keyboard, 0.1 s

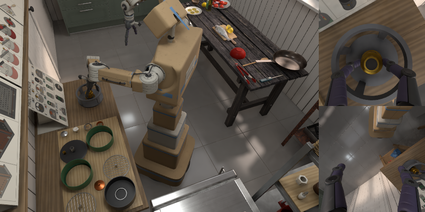R -183 912 1382, 0 100 0, -39 0 -92, 126, tips 0 -74 146, 0 74 147. L -485 1182 1105, -34 94 4, 12 0 99, 47, tips 0 32 146, 0 -32 146. Base. Camera 2148, 1 77 64, 100 -2 0

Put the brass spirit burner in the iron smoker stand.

L> f3 s1 x15
